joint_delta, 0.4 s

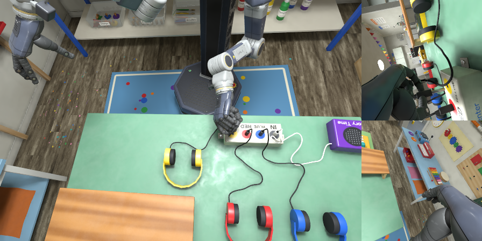R joints -27 96 45 56 -67 -92 2, 654 -194 367, 0 0 -100, 91 -41 0, 96, tips 15 -12 123, 21 106 124, 4 106 125, -13 107 122, -28 104 102. L joints 45 10 -53 110 -39 -63 -25, 515 331 105, 26 85 -47, -96 27 -4, 2, tips 18 -33 107, 20 -57 109, 7 -45 63, -10 -43 56, -22 -42 51. Torso joints 521. Base. Camera 786 325 765, -31 -27 -91, -45 89 -11

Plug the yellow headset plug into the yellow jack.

R500500500500500500500500 L512470505497481549523498t501495498i501506497m500500500r500500500l501501500
